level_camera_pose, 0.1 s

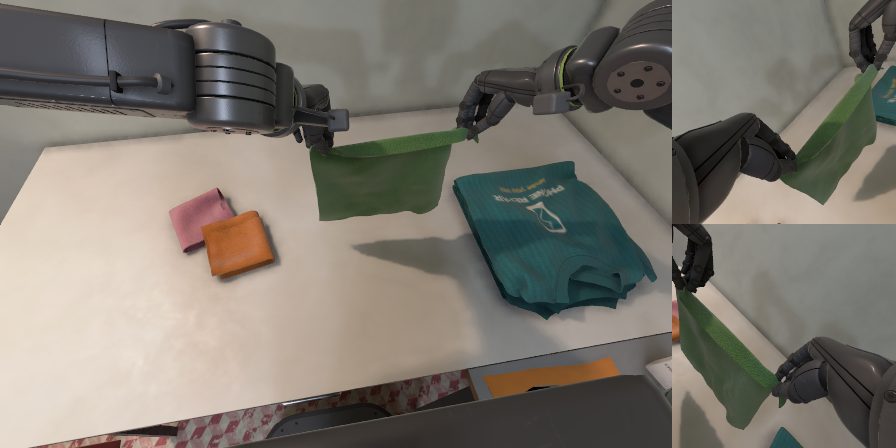R 193 287 375, -19 98 10, -40 -17 90, 0, tips 11 32 105, 18 46 105, 2 44 107, -11 38 102, -23 40 92. L -16 287 344, 20 97 13, -19 17 -97, 1, tips 13 -31 105, 18 -44 106, 3 -46 105, -10 -38 102, -23 -40 92. Base. Head -9 54. Camera 1397, 0 81 58, 100 0 0
R548572344481598510460483590000t500500500i500500500m500500500r500500500l500500500 L496572336520597513481517403001t500500500i500500500m500500500r500500500l500500500 B500500500 E500500

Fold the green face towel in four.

R548572344481598510459483590000t506534482i499486494m502488494r500500501 L496572336520597513482517403000t504467483i498521490m501509496l500499500 B445501500
